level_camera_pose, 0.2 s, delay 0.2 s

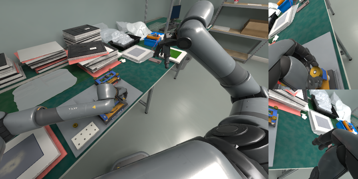R 147 262 441, 0 100 0, -29 0 96, 96, tips 17 -13 122, 29 106 123, 6 107 125, -18 107 121. L -78 504 351, -1 100 0, -36 0 -93, 17, tips 19 -31 123, 25 -67 124, 6 -61 122, -13 -40 62. Base. Camera 596, 0 75 66, 100 0 0
R537565360500600500471500596096t500500500i500500500m500500500r500500500 L481626338499600500464500407017t500500500i500500500m500500500r500500500 B500500500

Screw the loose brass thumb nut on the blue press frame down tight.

L481626338499600501414500449001t499479493i499515496m500505498r500499496
